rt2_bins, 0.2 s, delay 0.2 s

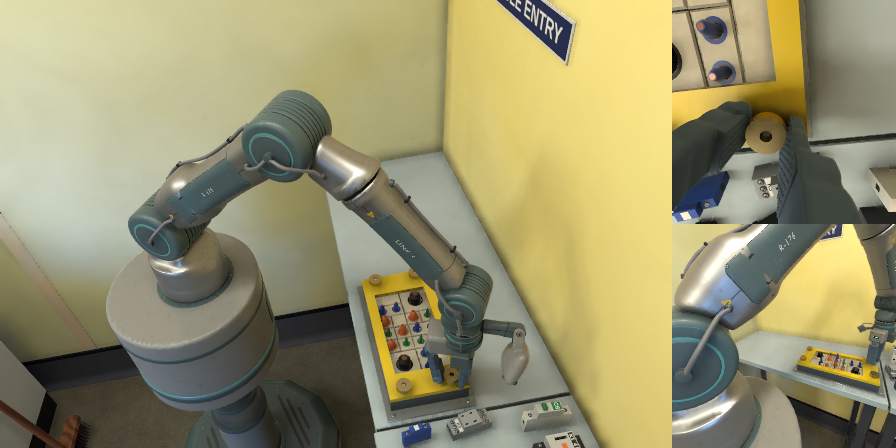R 410 -467 61, 1 0 -100, 75 -67 0, 27. Base. Camera 40 -889 973, 27 69 -67, 89 -45 -11

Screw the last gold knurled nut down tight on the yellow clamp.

0 124 128 128 128 128 41 255 128 128 128
